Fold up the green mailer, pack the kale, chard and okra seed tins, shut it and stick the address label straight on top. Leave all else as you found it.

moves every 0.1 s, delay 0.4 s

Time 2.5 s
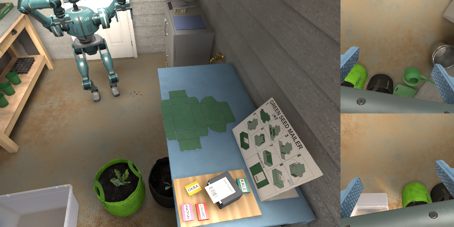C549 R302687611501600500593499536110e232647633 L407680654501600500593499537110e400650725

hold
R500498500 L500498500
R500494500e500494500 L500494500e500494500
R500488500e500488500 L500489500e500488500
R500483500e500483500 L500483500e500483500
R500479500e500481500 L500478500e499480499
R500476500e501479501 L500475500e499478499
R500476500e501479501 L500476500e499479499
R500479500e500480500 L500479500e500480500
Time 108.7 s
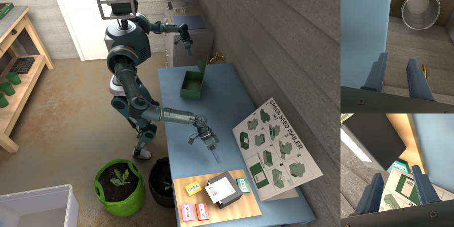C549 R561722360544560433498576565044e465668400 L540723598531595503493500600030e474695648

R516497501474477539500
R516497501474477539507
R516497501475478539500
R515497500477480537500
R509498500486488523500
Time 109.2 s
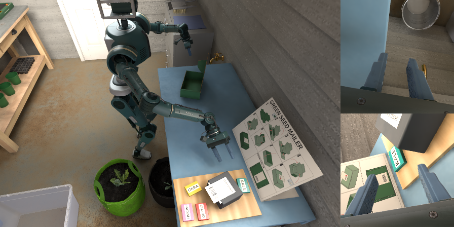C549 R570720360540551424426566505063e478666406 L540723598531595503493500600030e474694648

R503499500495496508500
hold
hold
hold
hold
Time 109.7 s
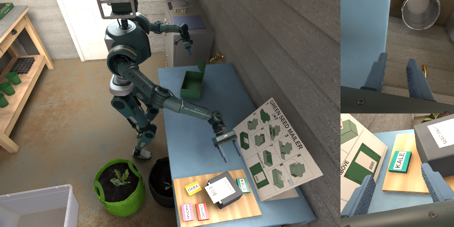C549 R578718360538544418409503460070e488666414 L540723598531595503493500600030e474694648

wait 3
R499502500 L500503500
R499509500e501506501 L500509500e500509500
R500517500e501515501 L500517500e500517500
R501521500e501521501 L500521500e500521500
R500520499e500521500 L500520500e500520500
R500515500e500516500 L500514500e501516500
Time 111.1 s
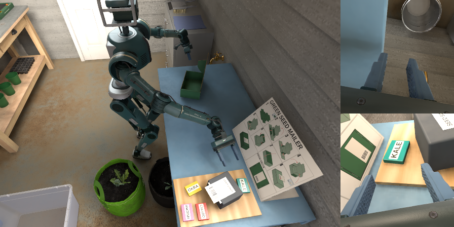C549 R578729360538543418409500458070e489675414 L540733598531595503493500600030e474704648

hold
R498500499
R496500497500501500500 B500500502
R495500495 B500500504
R494500495500501500500 B500500506
R491500493500502500500 B500499508
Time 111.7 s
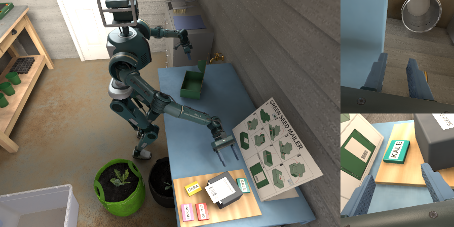C549 R578729360538543418409500458070e489675414 L540733598531595503493500600030e474705648

R489500491500502500500 B500499509
R487500489500502500500 B500500510
R485500488500502500500 B500500512
R484499487500503500500 B500499514
R482500485500503500500 B500499515
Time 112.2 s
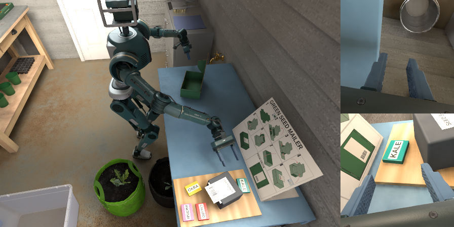C549 R578729360537543418409500459070e489675413 L539733600531595503491500600030e472705649

R481500484500503500500 B500499516
R479500483500504500500 B500499518
R478500483500504500500 B500499519
R476500481500504500500 B501499519
R475500480500504500500 B501499520
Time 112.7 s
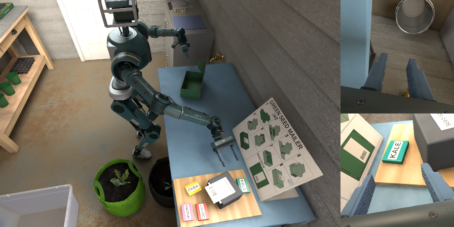C549 R577729360537543418409500459070e488674411 L535733606530595505486500599030e466705651

R475500479500504500500 B500499521
R474500479500504500500 B500499522
R472500478500505500500 B500499523
R472500478500505500500e483495489 B500499524
R472500477500505500500 B500499524
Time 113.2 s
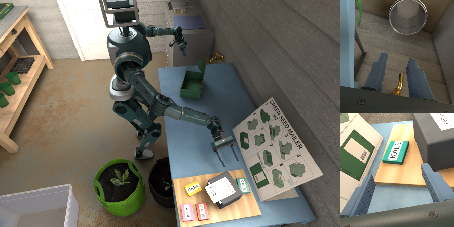C549 R578729360537543418409500458070e489673409 L529733613530595507478500598030e458705653

R471500477500505500500 B501499524
R472500477500505500500 B501499524
R472500477500505500500 B500499524
R471500477500505500500 B500499524
R471499476500505500500 B500499523
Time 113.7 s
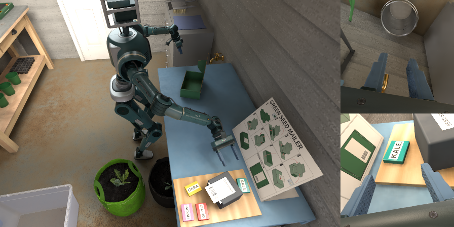C549 R578728360537543418409500458070e489672407 L521733621529595510470500595030e446705654

R473500477500504500500 B500499523
R473500478500504500500 B500499523
R473500479500504500500 B501499523
R474500479500505500500 B501499522
R476500480500505500500 B500499521
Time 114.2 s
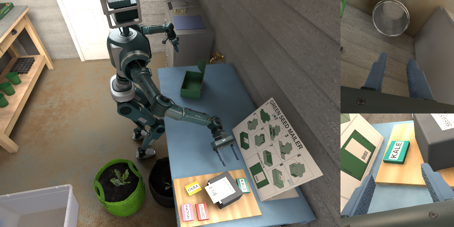C549 R578728360537543418409500459070e489672406 L514733628528595512462500592030e435705655

R477500481500504500500 B500499520
R477500481500504500500 B500499519
R479500482500503500500 B500499518
R481500484500503500500 B500499517
R481500485499503500500 B500499516
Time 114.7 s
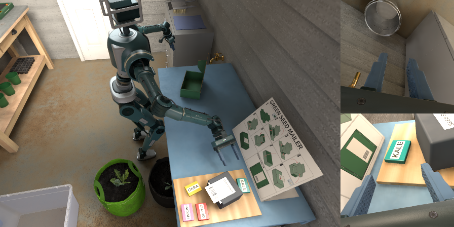C549 R578728361538544418409500458070e490672406 L504733635527595515453500588030e424705655

R483500486499503500500e487503497 B501500514
R485500487500503500500 B501500513
R487500490 B500499512
R489500491500502500500 B500499510
R490500491 B500500508
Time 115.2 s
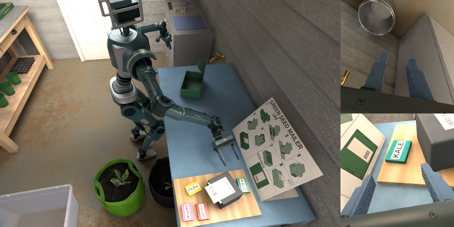C549 R578729361538543418409500458070e490672406 L497733640526595516448500585030e416705653

R493500494500501500500 B500500506
R494499496500501500500 B500500505
R496500496 B500500504
R498500498
hold
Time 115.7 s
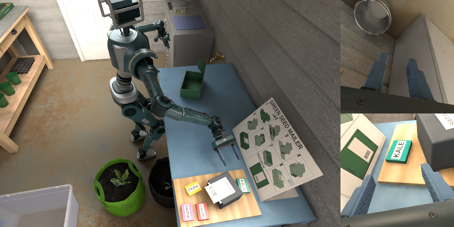C549 R579729361538543418409500458070e490673407 L493733642525595517444500583030e411705653

hold
hold
R507507486498501499500
R514514472495503498500
R516517466494503498500
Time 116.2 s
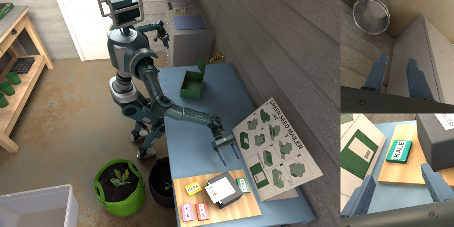C549 R579728361538543418409500458070e489673407 L492733643525595518444500583030e410705653

R514516469495503498500
R508509482497502498500
hold
R500500499
hold
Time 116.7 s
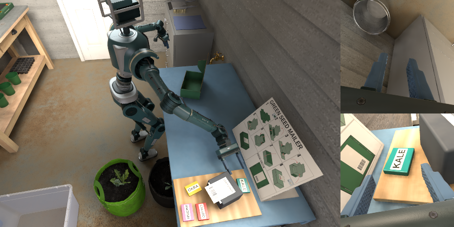C549 R583733351537537415408500460070e501673412 L492733643525595518444500583030e410705653

hold
hold
hold
R500500501
hold
hold
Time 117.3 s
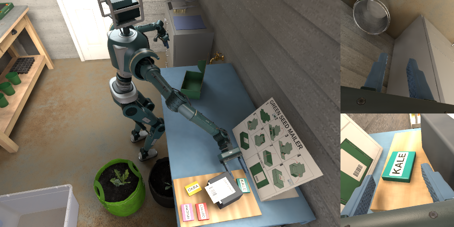C549 R586735346536534413408500462070e507674415 L492733643525595518444500583030e410705653

hold
R503504492
R506508485e514511511
R507509485
R505508486500500501500
R505506489
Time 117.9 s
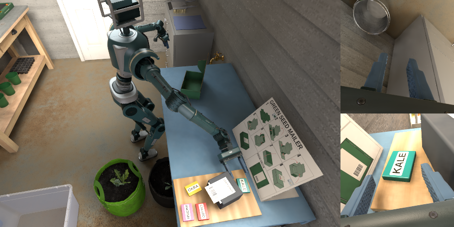C549 R586735346536534413408501462070e507674415 L492733643525595518444500583030e410705653

R504506492
hold
hold
R500501499
R501501500500500500460
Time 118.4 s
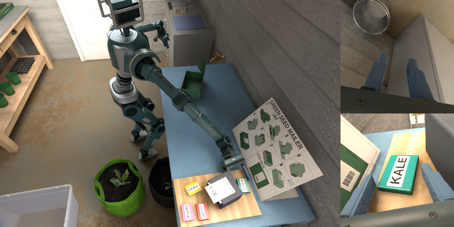C549 R589739339536534413408500462070e515681422 L492733643525595518444500583030e410705653

R501501500500500500460
R500501500501500500460
R499501500501500500460
R500501500500500500460
R500501500500500500490
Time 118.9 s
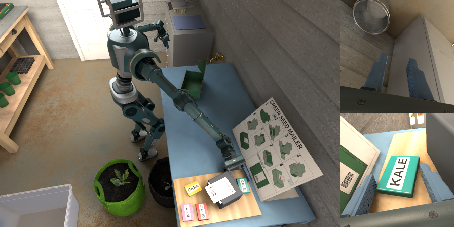C549 R590739338536534413408500462062e517683424 L492733643525595518444500583030e410705653

R500501500500500500490
R500501500500500500490
hold
hold
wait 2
R497497507
